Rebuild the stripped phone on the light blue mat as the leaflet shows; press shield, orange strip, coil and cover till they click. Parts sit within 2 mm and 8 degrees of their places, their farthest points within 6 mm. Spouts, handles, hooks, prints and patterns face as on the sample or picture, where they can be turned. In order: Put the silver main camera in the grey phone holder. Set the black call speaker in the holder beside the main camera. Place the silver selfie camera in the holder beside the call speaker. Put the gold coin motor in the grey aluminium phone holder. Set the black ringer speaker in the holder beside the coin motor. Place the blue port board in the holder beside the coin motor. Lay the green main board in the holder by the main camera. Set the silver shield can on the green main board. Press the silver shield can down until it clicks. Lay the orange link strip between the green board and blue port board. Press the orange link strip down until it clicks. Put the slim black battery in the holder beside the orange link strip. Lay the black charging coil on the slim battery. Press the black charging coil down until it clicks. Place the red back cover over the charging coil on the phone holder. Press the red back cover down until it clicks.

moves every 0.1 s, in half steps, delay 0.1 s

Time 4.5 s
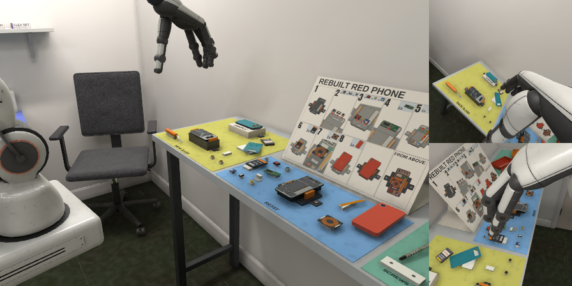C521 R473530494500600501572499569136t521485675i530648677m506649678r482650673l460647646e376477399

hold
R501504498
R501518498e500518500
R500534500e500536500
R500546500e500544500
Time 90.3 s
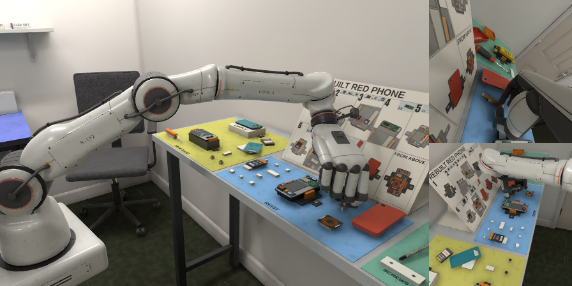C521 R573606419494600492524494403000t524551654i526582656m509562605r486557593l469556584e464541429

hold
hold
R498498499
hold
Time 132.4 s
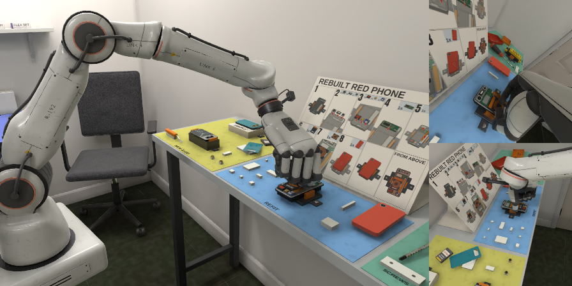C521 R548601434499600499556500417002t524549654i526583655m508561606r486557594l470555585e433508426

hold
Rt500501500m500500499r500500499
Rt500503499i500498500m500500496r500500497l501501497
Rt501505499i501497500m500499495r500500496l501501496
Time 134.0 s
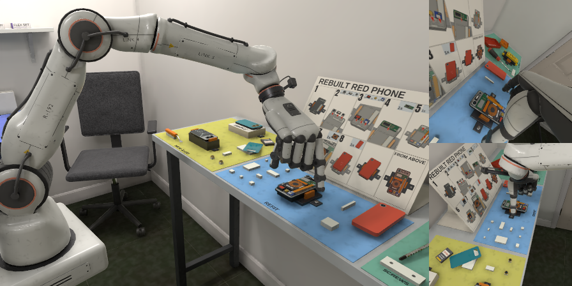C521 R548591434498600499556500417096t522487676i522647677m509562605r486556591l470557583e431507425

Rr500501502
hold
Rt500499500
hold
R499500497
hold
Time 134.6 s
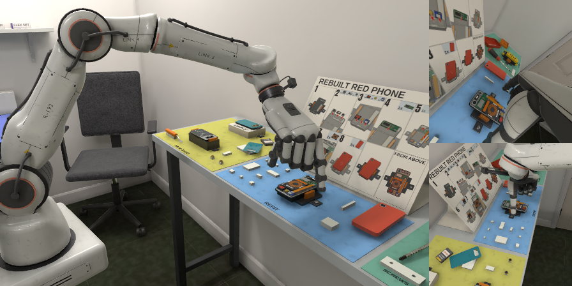C521 R548591434498600499556500417100t521484675i522649676m509562605r486557593l469556584e431507425

hold
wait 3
Ri502500500m500500507
Ri506500501m498507533
Ri509500501m498541563
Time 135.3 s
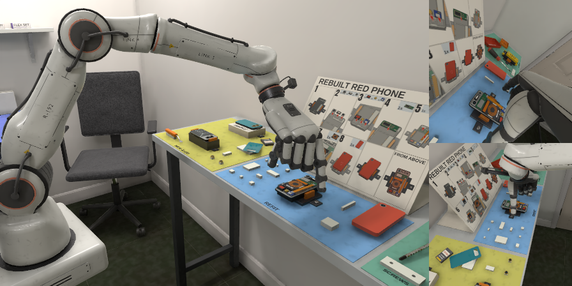C521 R548591434498600499556500417100t521484675i524649676m508562616r486557593l469556584e431507425

Ri509500501m501574561
Ri503499500m502570536
Ri503499500m501543509
Rm500522501
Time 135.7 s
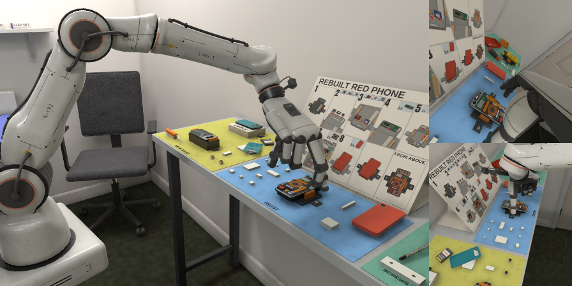C521 R548591434498600499556500417136t521484675i532644678m509637678r486557593l469556584e431507425

Rm500512500
Ri501506498
Rt500503501i500504499m501500500
R501498498t500512502i500498499m500493500
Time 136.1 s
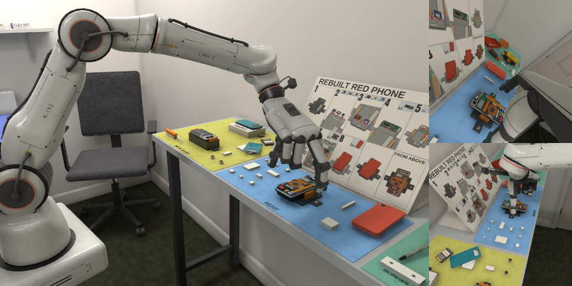C521 R548591434498600499556500417136t521484675i533644679m509649678r486557593l469556584e431507425

R504498495t500517501i500491499m500488500
R508498488t500515501i500490500m500488500
R512498483t500511500i501490500m500488500
R520498473501498498500t500511500i500488500m500488500
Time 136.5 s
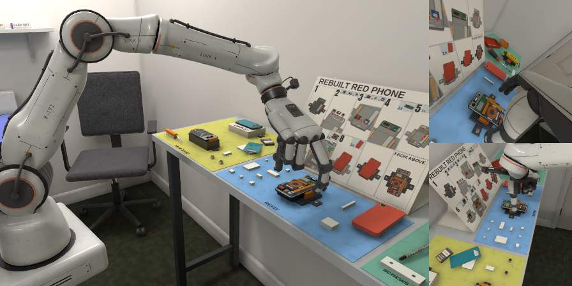C521 R550591431498600499556500417111t522502677i533633678m509635678r486557593l469556584e432508424

R530498461t500512500i500489500m500488500
R540498450t500511500i500490500m500488500
R549498442t500510500i500489500m500488500
R552498439501498498500t500509500i500489500m500488500
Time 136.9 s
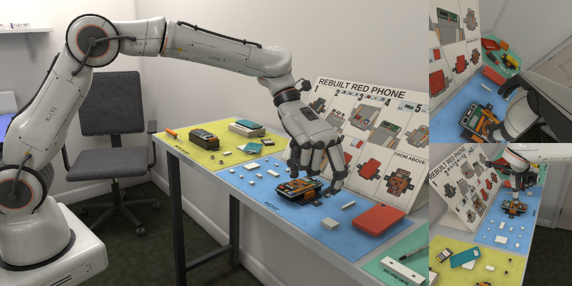C521 R559591422498600499557500418082t522516677i534619678m509619678r486557593l469556584e438511422

R552498439t500501500i500499500m500499500
R552498439t500505500i500498500m500498500r499500497l501500498
R552498439t500502500i500498500m500498500r499500501l501499501
R549498442499498496500t500501500i500497500m500497500r500500501l501500500
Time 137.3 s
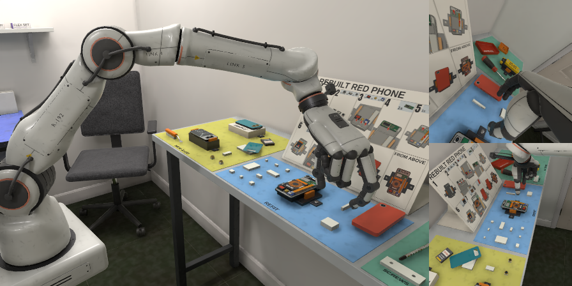C521 R571592408498600500558501419071t522522677i533614678m509614678r486557592l470556583e447517418

R546498446t500505499i500495499m500495499r500501499l500500499
R536496455501498496500t500501500i500499500m500499500r500500501l500500501
R525496468t500499500r500500501l500500501
R515496480
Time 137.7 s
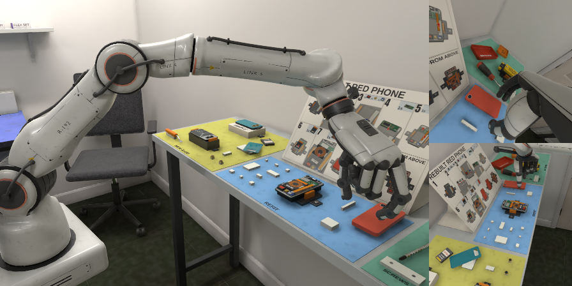C521 R579591398499600500559501419066t522523677i533611678m509611678r486557594l470556585e453523414

R511498487
R507496492
R502496494
R499498496
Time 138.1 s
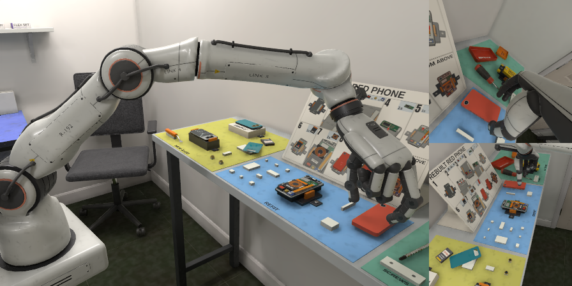C521 R582591396500600500559500419069t521522677i533611678m509611678r486557594l470556585e455524414

hold
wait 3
R497496501500498500500
hold
R496510499
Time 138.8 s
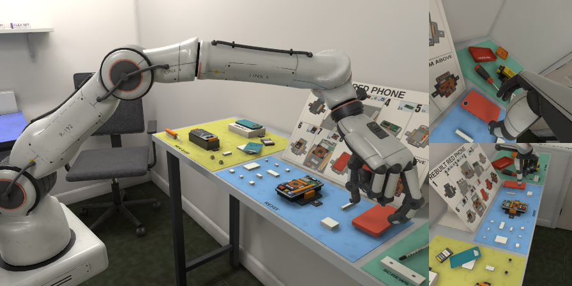C521 R582592396500600500560500420069t521522677i533611678m509611678r486557594l470556585e455524413

R496532499
R496542501
R497536501
R497524501
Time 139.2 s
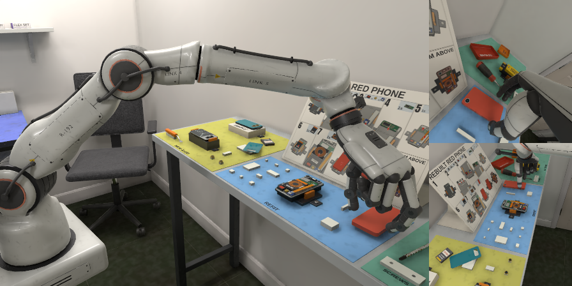C521 R582599396500600500560500420069t521522677i533611678m509611678r486557594l470556585e455525413

R496514501
R495506503
hold
hold
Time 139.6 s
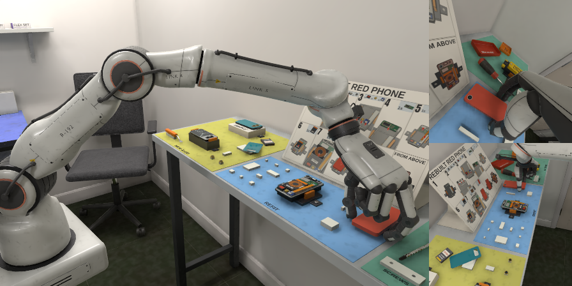C521 R581602397500600500560500420069t521522677i533611678m509611678r486557594l470556585e455525414

Rt500503500i500496500m500497500
Rt500505500i500494500m500495500
Rm500495500
Rt500504500i500494500m500495500
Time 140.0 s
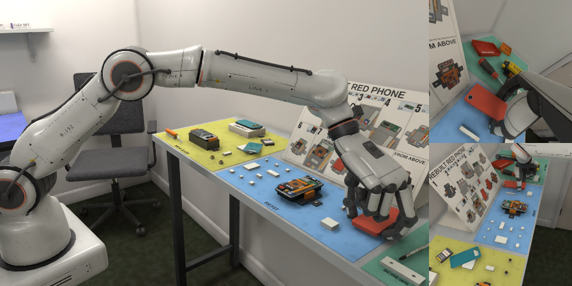C521 R581602397500600500560500420060t522526677i533606678m509607678r486557594l470556585e455525414

Rt500504500i500494500m500495500
Rt500499500i500499500m500495500
Rt500502500i500498500m500500499
Rt500507499i500497499m500499499r500500498l500500498
Rt501512498i500495499m500498499r500500496l501500496
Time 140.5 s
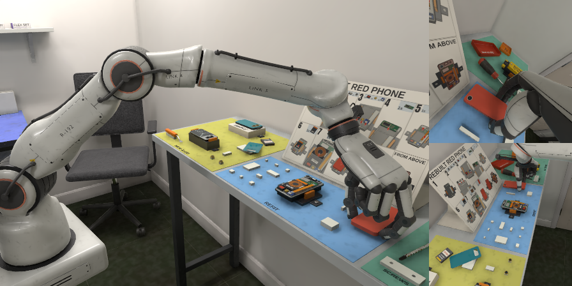C521 R581602397500600500560500420058t521525677i534604678m509604677r486557594l470556584e455525414

Rr500500496l501501496
Rt501511499i499494499m500495499r500500496l501501496
Ri499493499r500500496l501501496
Rr500500496
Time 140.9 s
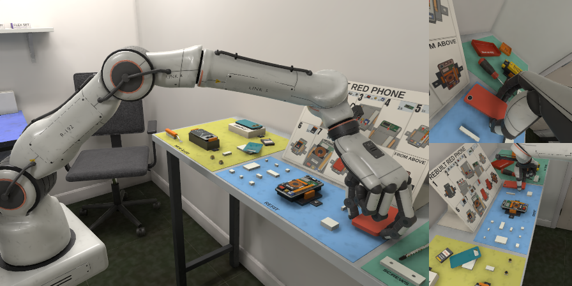C521 R581602397500600500560500420056t521527677i534604678m509604678r486557588l470557579e455525414

Rr500501496l500501497
Rr500501496l500501497
hold
Rr499501496l500501497
